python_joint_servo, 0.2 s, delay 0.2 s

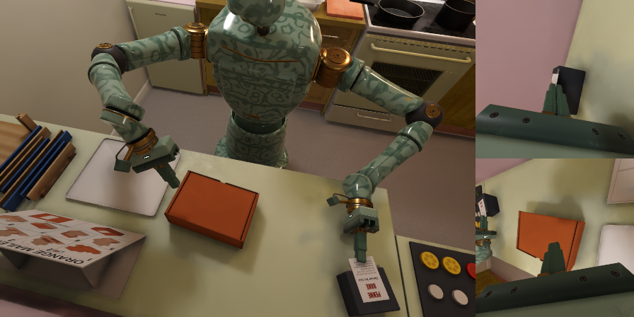R joints 123 36 -89 83 132 -80 51, 676 -103 154, 19 50 -84, 35 -84 -42, 0. L joints 101 75 -106 109 -21 -51 45, 694 410 66, 100 5 -7, -7 0 -100, 0. Torso joints 98. Base. Camera 928 125 711, -56 -13 -82, -28 96 4
right.servo_j([2.149, 0.620, -1.549, 1.448, 2.311, -1.403, 0.898])
right.gripper.move(0.000)
left.servo_j([1.758, 1.304, -1.843, 1.905, -0.358, -0.898, 0.789])
left.gripper.move(0.000)
torso.move(0.098)
base.move(0.000, 0.000, 0.000)

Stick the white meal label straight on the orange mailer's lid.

right.servo_j([2.149, 0.618, -1.549, 1.445, 2.312, -1.405, 0.898])
left.servo_j([1.760, 1.305, -1.846, 1.904, -0.351, -0.893, 0.780])
